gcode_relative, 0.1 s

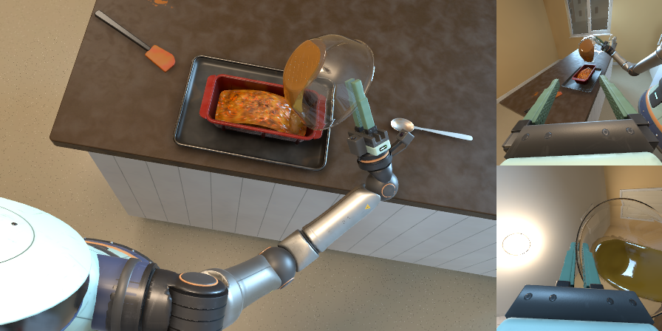R 505 -454 1199, 58 48 66, 49 44 -75, 10. L 348 201 1234, 44 -88 -16, -90 -44 -3, 80. Camera -8 -280 1995, 37 0 -93, 16 -99 6

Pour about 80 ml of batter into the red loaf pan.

T1 G91 G1 X-0.2 Y-7.3 Z-4.5 A2.5 B-0.1 C0.0 S0.0
